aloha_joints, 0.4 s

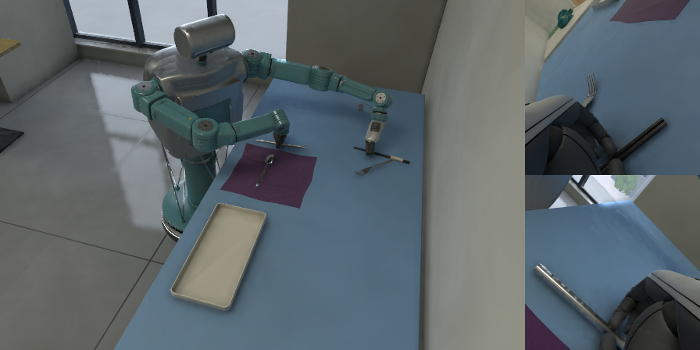R joints 97 -12 -89 70 110 -66 -55, 395 194 -4, 0 0 -100, -64 77 1, 1, tips 18 34 107, 19 56 108, 6 43 74. L joints 92 49 -65 37 109 -76 -77, 652 460 -3, 6 3 -100, -55 83 -1, 1, tips 17 -34 107, 18 -56 108, 7 -44 74. Torso joints 148. Base. Camera 1503 -693 1060, -61 44 -66, 58 81 0
[1.600, 0.864, -1.143, 0.645, 1.899, -1.322, -1.339, 0.01, 0.017, -0.034, 0.107, 0.018, -0.056, 0.108, 0.007, -0.044, 0.074, 1.702, -0.212, -1.559, 1.217, 1.928, -1.144, -0.957, 0.01, 0.018, 0.034, 0.107, 0.019, 0.056, 0.108, 0.006, 0.043, 0.074, 0.148, 0.000, 0.000, 0.000]

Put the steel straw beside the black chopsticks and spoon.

[1.609, 0.867, -1.143, 0.650, 1.891, -1.330, -1.330, 0.00, 0.018, -0.041, 0.103, 0.020, -0.050, 0.104, 0.007, -0.044, 0.071, 1.710, -0.210, -1.553, 1.224, 1.928, -1.150, -0.948, 0.00, 0.019, 0.039, 0.104, 0.020, 0.051, 0.105, 0.006, 0.043, 0.071, 0.148, 0.000, 0.000, 0.000]
